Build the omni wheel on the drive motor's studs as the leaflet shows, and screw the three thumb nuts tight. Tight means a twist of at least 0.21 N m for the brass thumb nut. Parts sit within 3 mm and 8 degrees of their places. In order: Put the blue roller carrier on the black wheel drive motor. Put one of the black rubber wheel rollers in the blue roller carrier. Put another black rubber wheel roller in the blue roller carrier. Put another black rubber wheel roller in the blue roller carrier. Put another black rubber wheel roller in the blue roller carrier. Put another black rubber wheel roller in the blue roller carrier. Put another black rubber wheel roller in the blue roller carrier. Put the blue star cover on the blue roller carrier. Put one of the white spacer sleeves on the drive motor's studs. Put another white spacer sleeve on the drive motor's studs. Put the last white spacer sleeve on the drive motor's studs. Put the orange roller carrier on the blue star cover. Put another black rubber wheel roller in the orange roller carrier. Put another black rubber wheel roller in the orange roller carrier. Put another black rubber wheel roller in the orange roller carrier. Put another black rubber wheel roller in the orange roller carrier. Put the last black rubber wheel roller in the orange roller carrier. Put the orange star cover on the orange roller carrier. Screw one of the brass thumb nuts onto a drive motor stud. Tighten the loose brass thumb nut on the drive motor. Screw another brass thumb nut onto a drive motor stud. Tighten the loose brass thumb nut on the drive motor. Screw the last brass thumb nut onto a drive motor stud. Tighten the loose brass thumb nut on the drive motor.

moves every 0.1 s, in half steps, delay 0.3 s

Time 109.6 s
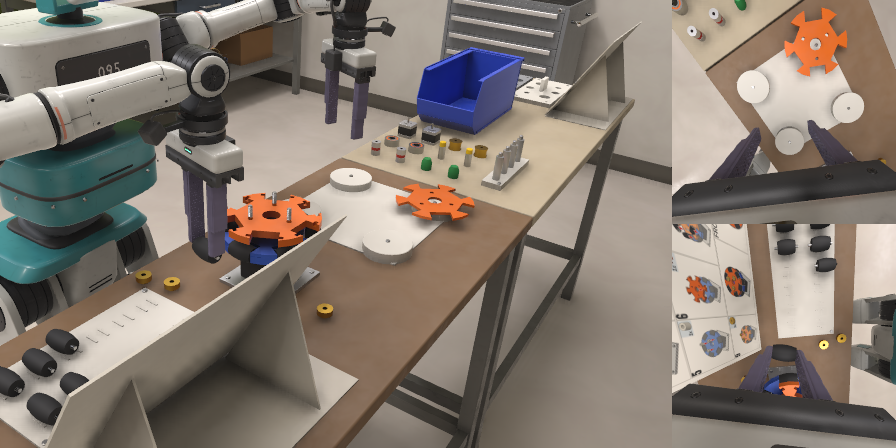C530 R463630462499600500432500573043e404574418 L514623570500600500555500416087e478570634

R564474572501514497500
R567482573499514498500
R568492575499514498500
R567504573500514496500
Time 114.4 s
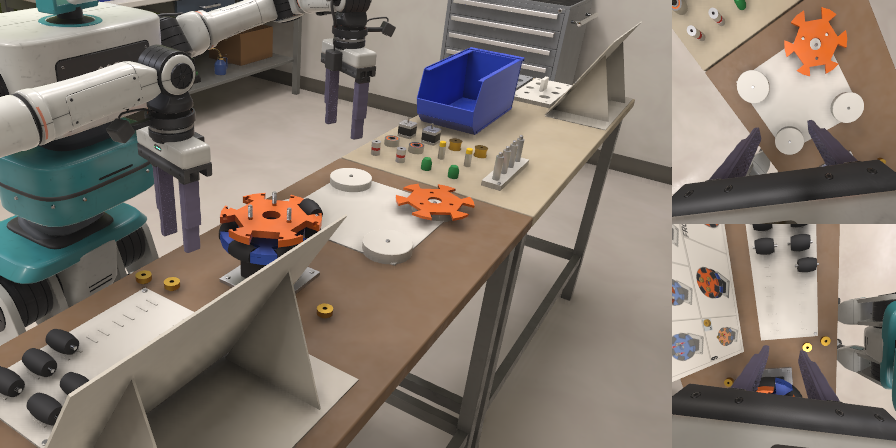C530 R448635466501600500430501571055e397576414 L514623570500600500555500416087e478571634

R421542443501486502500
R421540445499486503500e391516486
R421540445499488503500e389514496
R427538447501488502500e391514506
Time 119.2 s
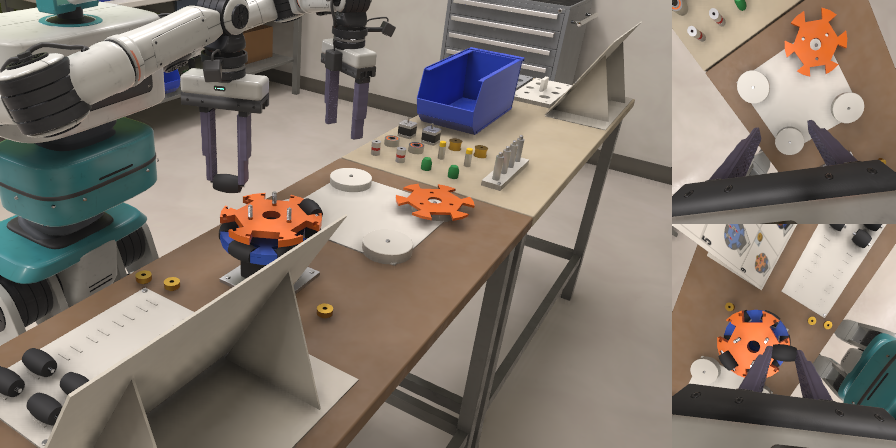C530 R466619496500600499402500518043e420567436 L514623570500600500555500416087e478570634

R551512548501490497500
R531526526501494497500
R512542508
R502544499
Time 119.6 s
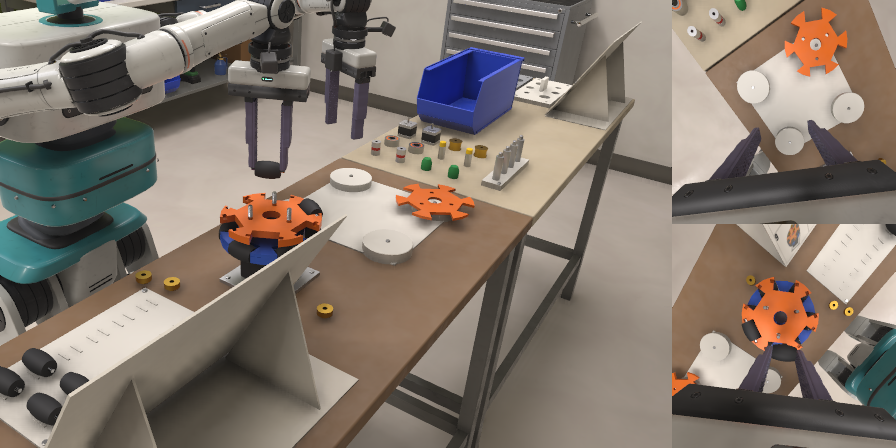C530 R481619511499600500400499507043e430567456 L514623570500600500555500416087e478570634

R501534497
R500520500
R500506500
hold
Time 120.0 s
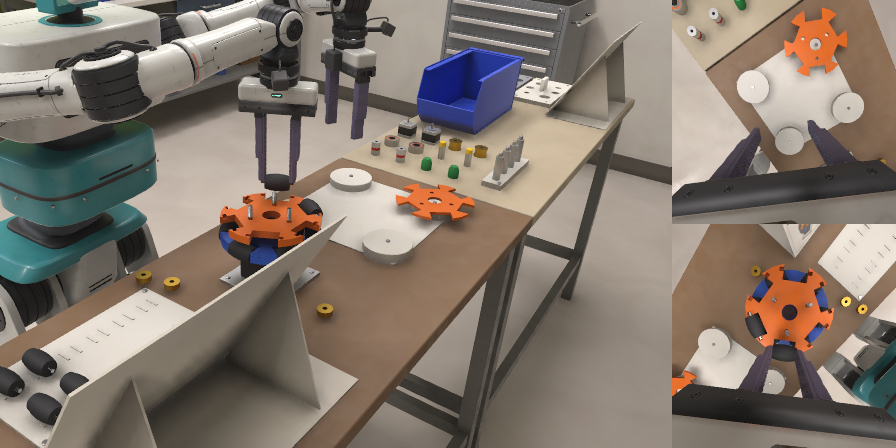C530 R484628513500600500400500505043e433571460 L514623570500600500555500416087e478570634

hold
R500504500
R500510500
R500516500
R500518500
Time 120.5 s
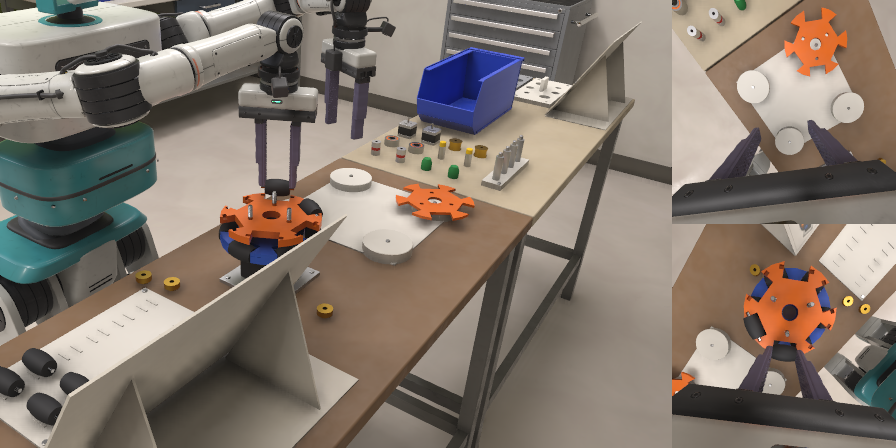C530 R484629513500600500400500506043e433572459 L514623570500600500555500416087e478570634

R500518500
R500514500
R500508500
hold
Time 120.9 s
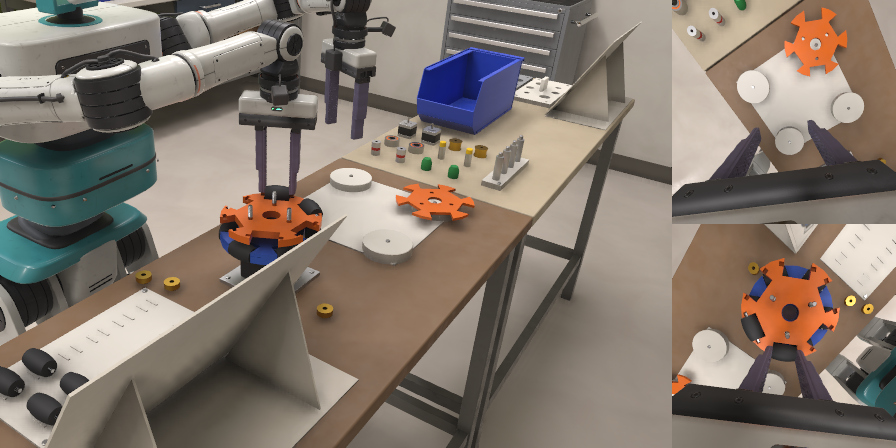C530 R484633513500600500400500506043e433573459 L514623570500600500555500416087e478570634

hold
R500500500500500500512
hold
hold
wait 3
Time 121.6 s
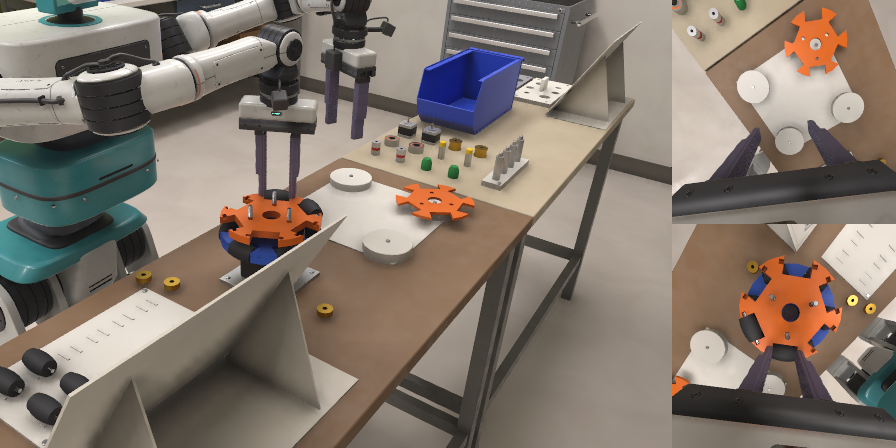C530 R484634513500600500400500506043e433574458 L514623570500600500555500416087e478570634

R500498500
R499480498
R497462493500502500500
R482454469500506500500
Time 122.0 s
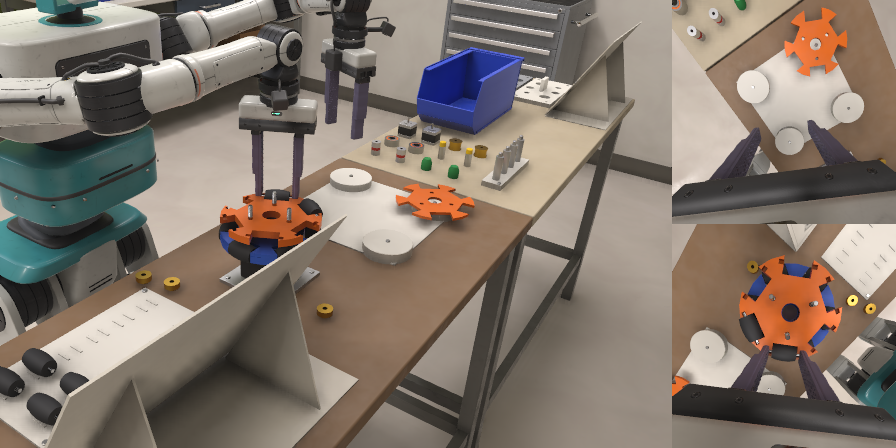C530 R484634513500600500400500506055e433575458 L514623570500600500555500416087e478570634

R464458443500508500500
R454474424500512500500e461482421
R447492414501514502500
R445500408501514502500
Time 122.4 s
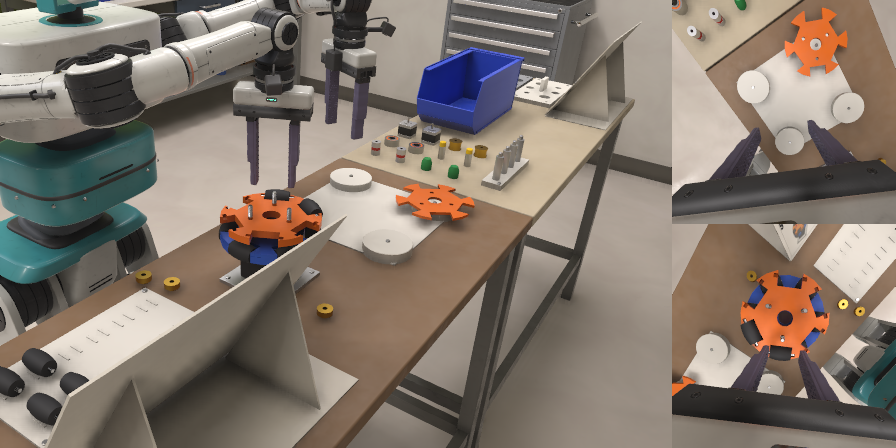C530 R481626509501600500400501509055e431571456 L514623570500600500555500416087e478570634

R444504411499514503500
R445514413499514503500
R446524412499512503500
R446532412499512503500
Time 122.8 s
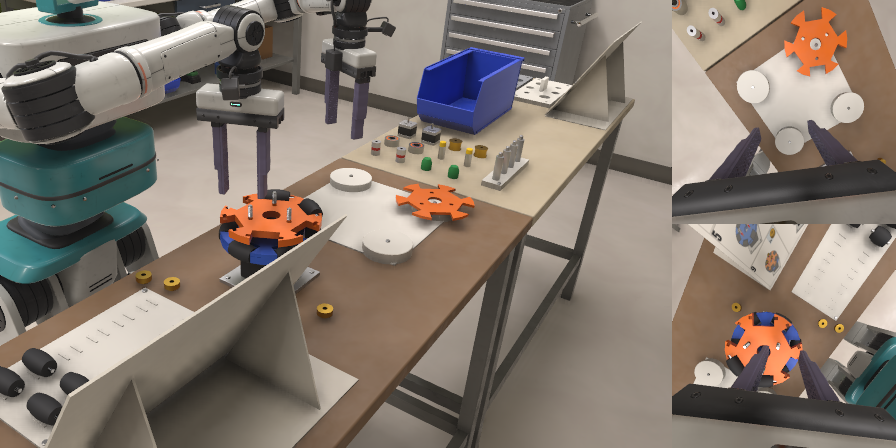C530 R470624489501600500402501519055e421569436 L514623570500600500555500416087e478570634

R447536414501514502500
R448538416501514502500
R448538416499514503500
R448540416499512503500
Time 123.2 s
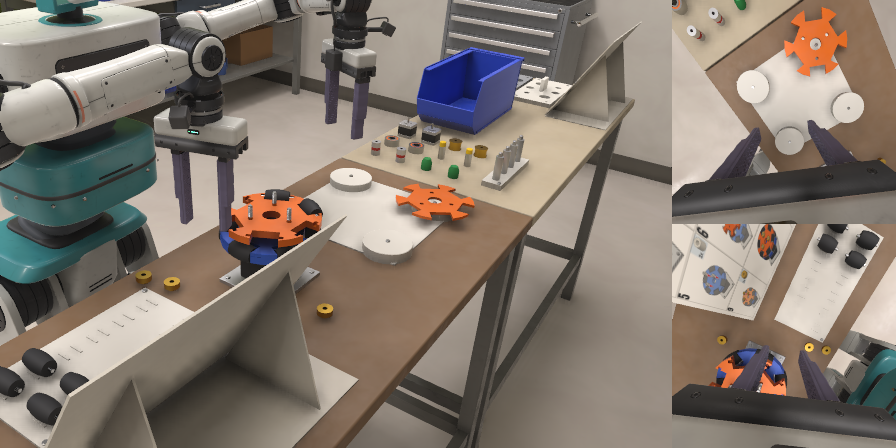C530 R457630470501600500404501528055e406573420 L514623570500600500555500416087e478570634

R447538414498512501500e411518465
R447538414498514501500e409514472
R448538416500514500500
R448540416501512502500
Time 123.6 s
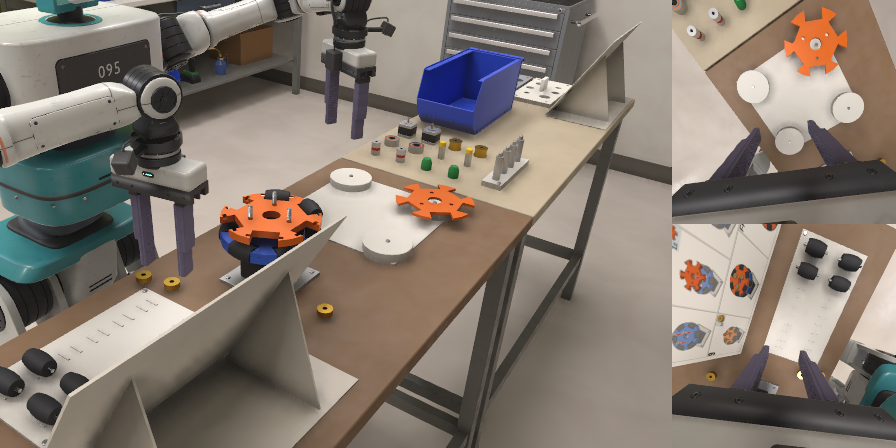C530 R446639451500600501408500538055e387580409 L514623570500600500555500416087e478570634

R448538416499512503500
R449538418498514501500
R453536422498512501500
R465528439498508501500
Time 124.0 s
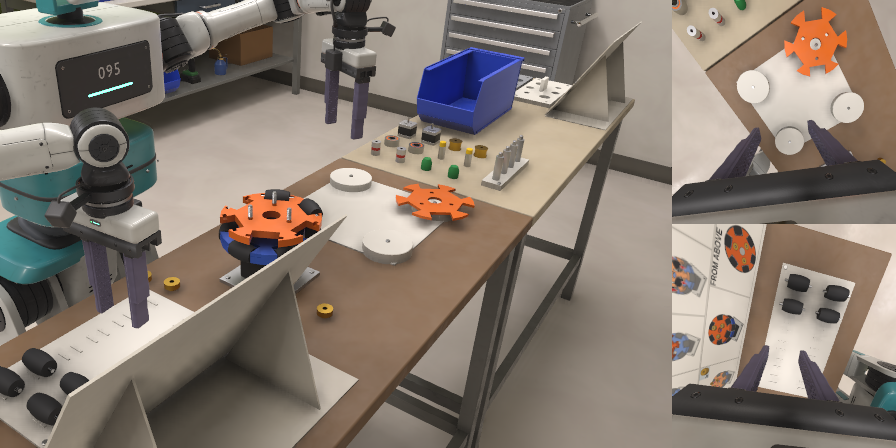C530 R434647432500600501412500547055e367584404 L514623570500600500555500416087e478571634

R477520462500506500500
R490510482
R498502494
R500500500
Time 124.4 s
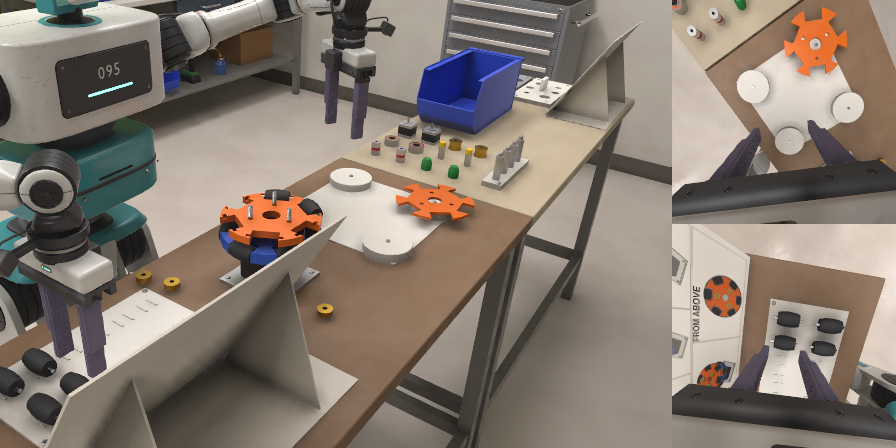C530 R425654417500600500416500554055e352587404 L514623570500600500555500416087e478571634

hold
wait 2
R500512500
R500524500
R500528500
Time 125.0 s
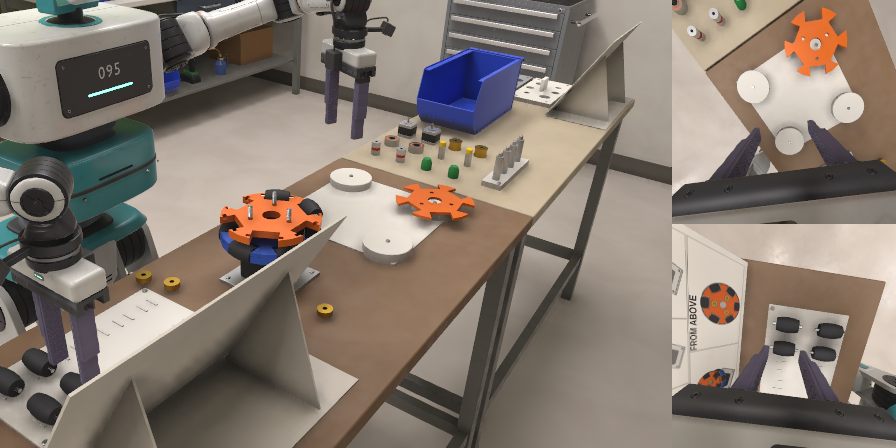C530 R424655415500600500416500555055e350588404 L514623570500600500555500416087e478571634

R500526500
R500516500
hold
hold
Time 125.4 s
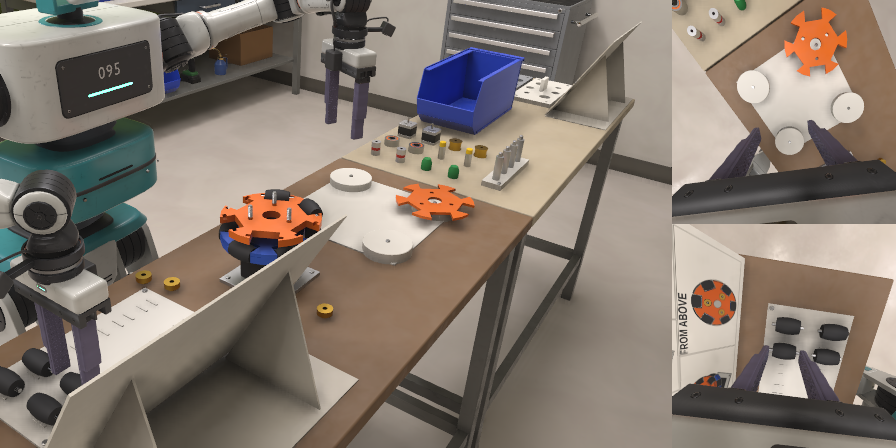C530 R424660415500600500416500555055e350589404 L514623570500600500555500416087e478571634

R500500500500500500479
hold
hold
hold
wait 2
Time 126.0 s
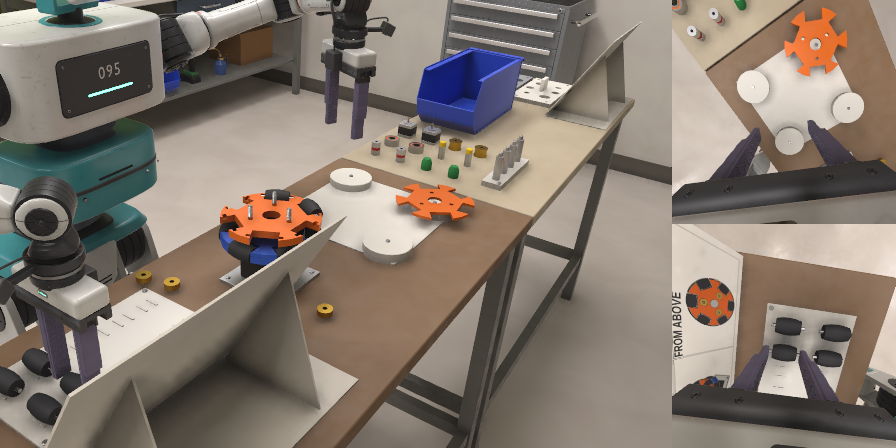C530 R424661415500600500416500555055e350589404 L514623570500600500555500416087e478571634

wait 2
R503482501500498500500
R508462508500494500500
R530454528500482500500e535482496
R550452546500470500500e562480497
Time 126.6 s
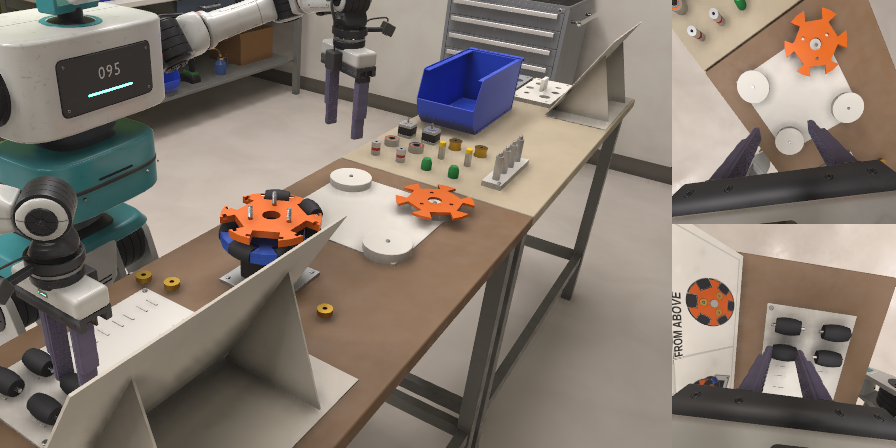C530 R424661415500600500416500555043e350589404 L514623570500600500555500416087e478571634

R562452556498464501500e581482500
R566454561500460500500e582482503
R567454563500460500500
R567454563500460500500
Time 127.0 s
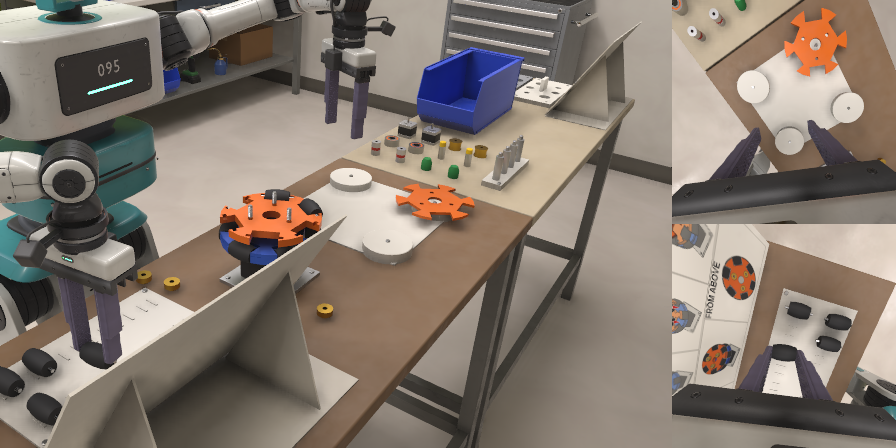C530 R432651423500600500408500540043e357586403 L514623570500600500555500416087e478570634

R568456562502458499500
R569456564502458499500
R567454563499460498500
R567454563499460498500
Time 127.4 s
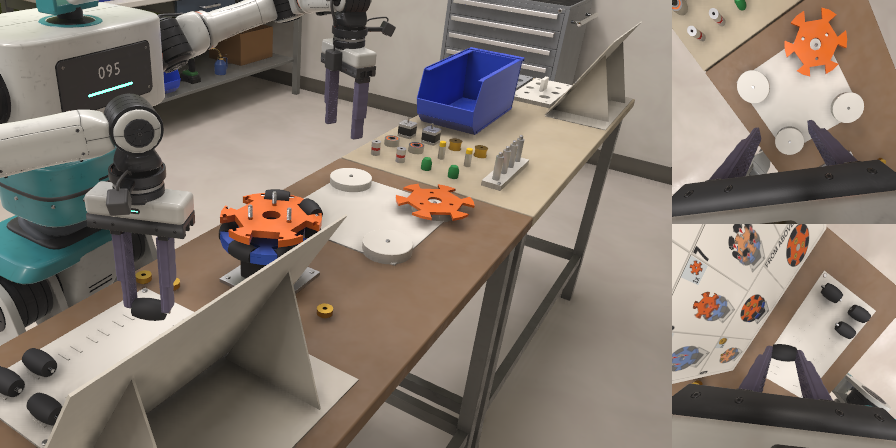C530 R447640437499600500400499509043e377582405 L514623570500600500555500416087e478571634

R567456563500460500500
R568456562502460499500
R569462564501458497500
R572468565499458498500
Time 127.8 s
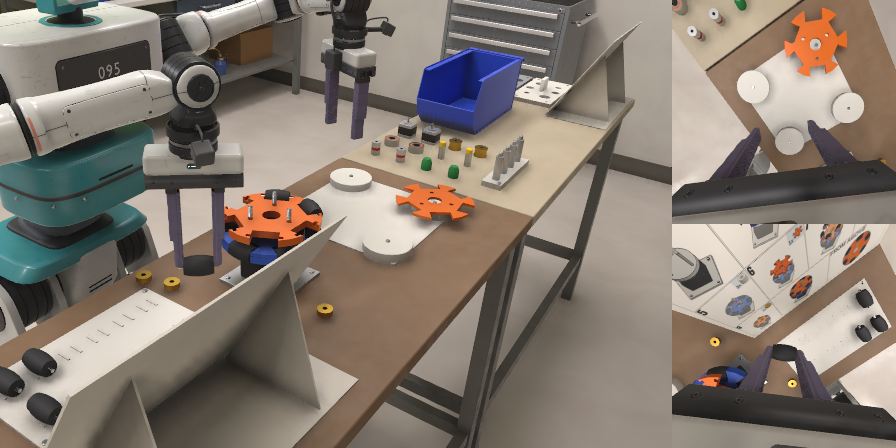C530 R462630451499600500403499477043e396577413 L514623570500600500555500416087e478571634

R573476567499458498500
R573486568499456498500
R576494569501454497500
R574502566501456497500
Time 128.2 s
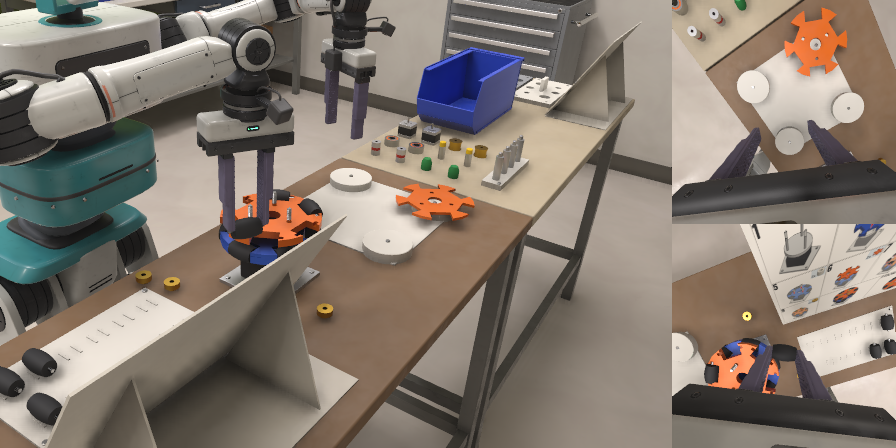C530 R478622465499600500415499447043e413572427 L514623570500600500555500416087e478571634

R561518554498464496500
R545532539498474496500
R526536519501486497500
R509534507
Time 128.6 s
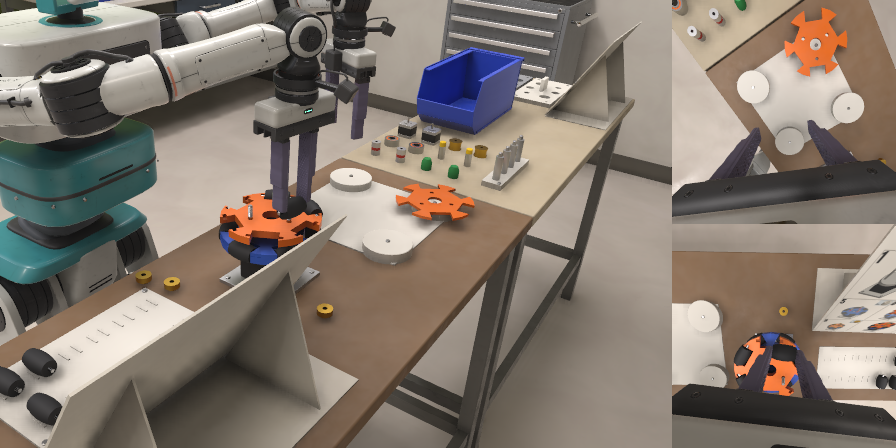C530 R494622480498600500437499422043e427571446 L514623570500600500555500416087e478571634

R502520499
R499506498
hold
hold
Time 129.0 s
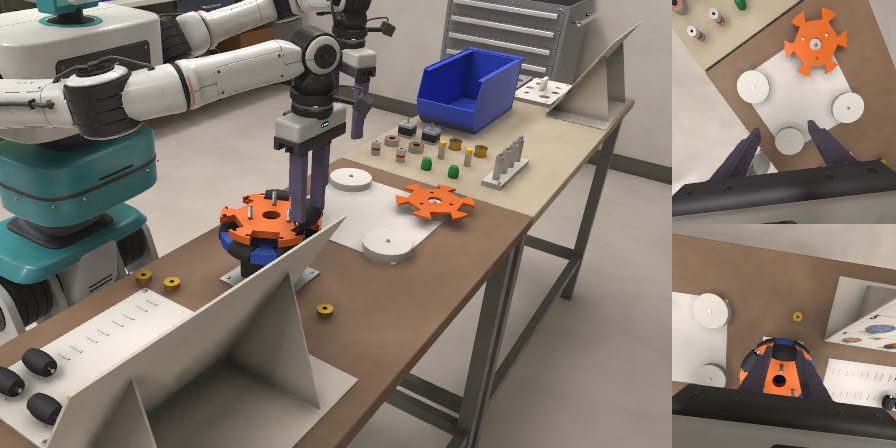C530 R498629485500600500445500416043e431574454 L514623570500600500555500416087e478571634

R500506500
R500510500
R500516500
R500518500
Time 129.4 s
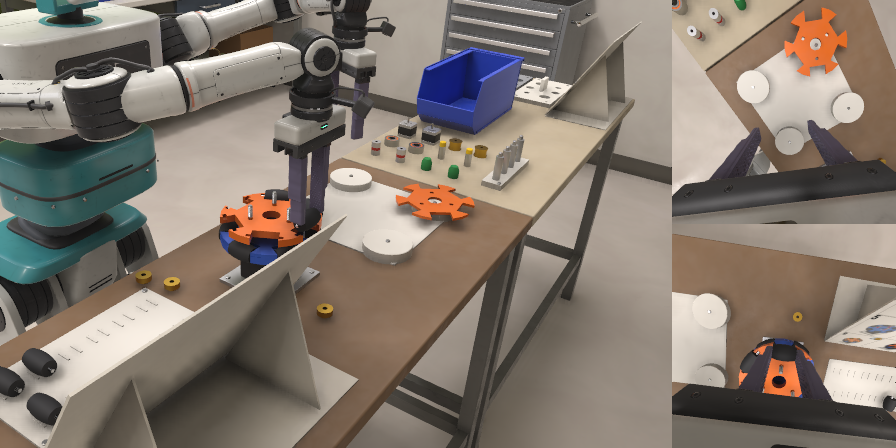C530 R498629484500600500445500417043e431575453 L514623570500600500555500416087e478571634

R500518500
R500514500
R500508500
hold
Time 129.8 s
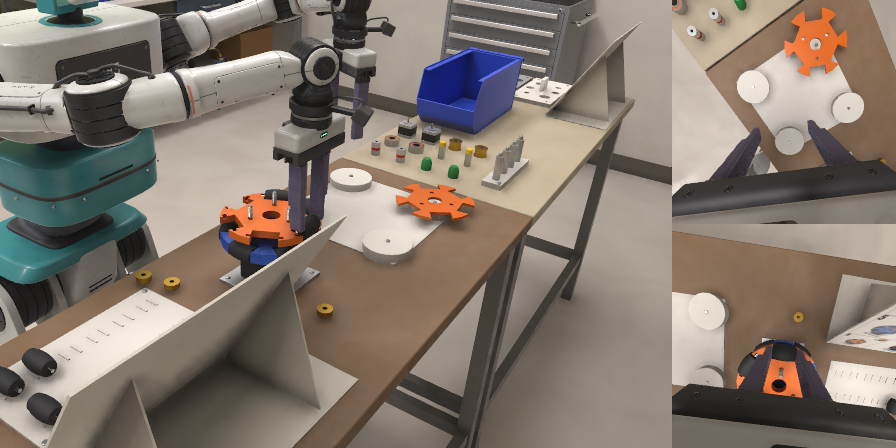C530 R498633484500600500445500417043e431576453 L514623570500600500555500416087e478571634

hold
R500502500500498500512
hold
hold
hold
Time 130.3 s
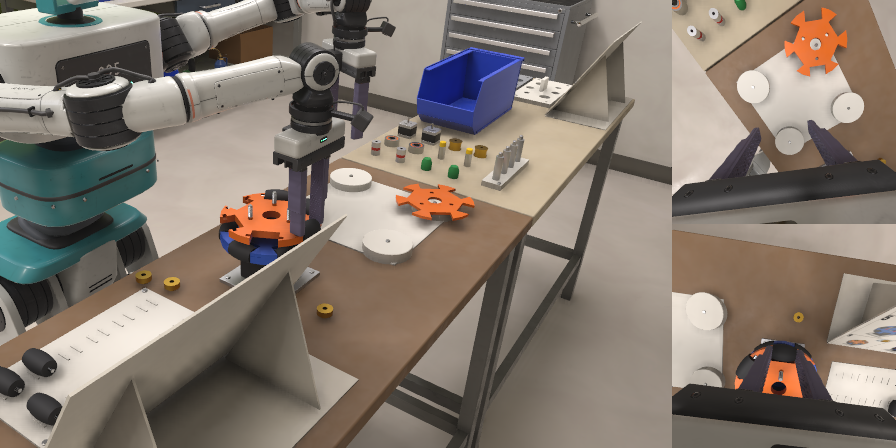C530 R498634484500600500445500417043e431577452 L514623570500600500555500416087e478571634

R500496500
R498480501500502500500
R492462497500504500500
R473456483500514500500
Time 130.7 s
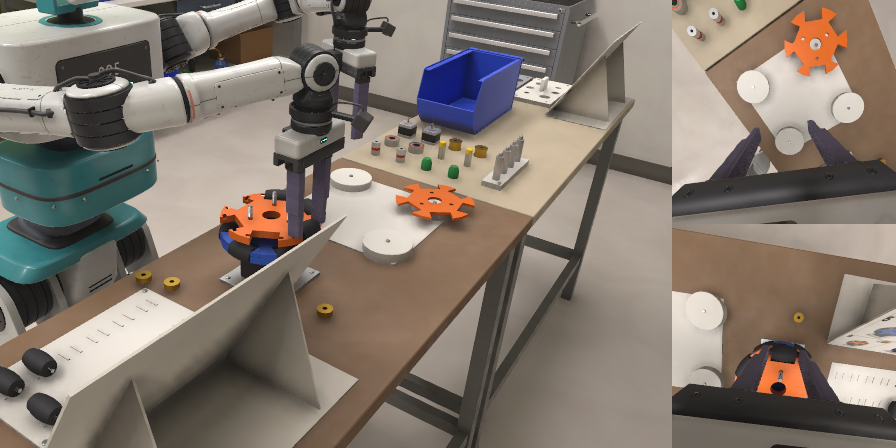C530 R498635484500600500445500416055e431577452 L514623570500600500555500416087e478571634

R452458469500524500500
R439476459500530500500
R433494455501532502500e452492425
R428506455501534502500
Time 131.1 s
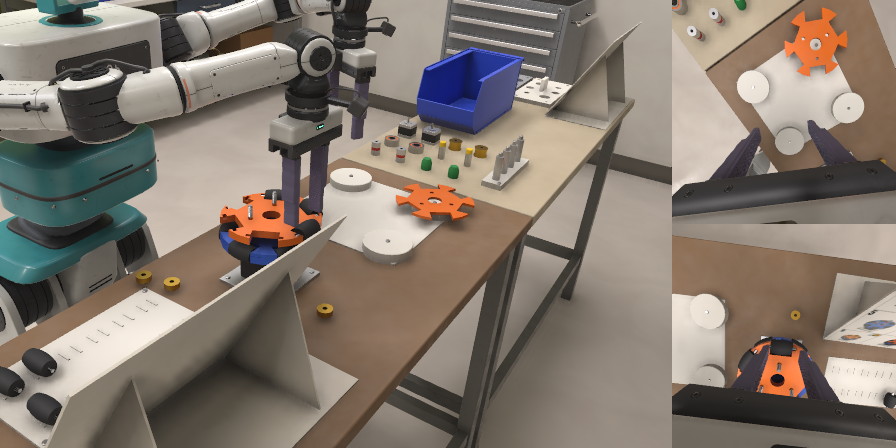C530 R496628483500600500441500419055e430574449 L514623570500600500555500416087e478571634

R425512454501536502500
R425516454501538502500
R425518454501538502500
R425522454501536502500
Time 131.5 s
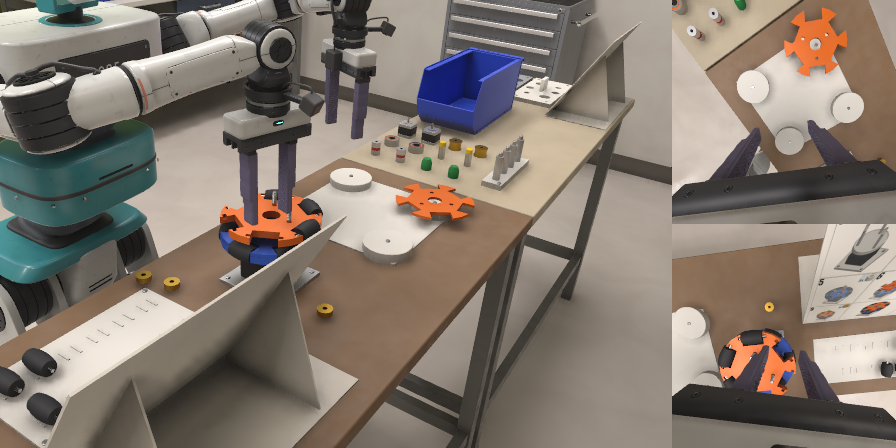C530 R481625473501600500423501436055e419572433 L514623570500600500555500416087e478570634

R425526454500536504500
R423530453500536504500
R423532453501536502500
R425534454501536502500
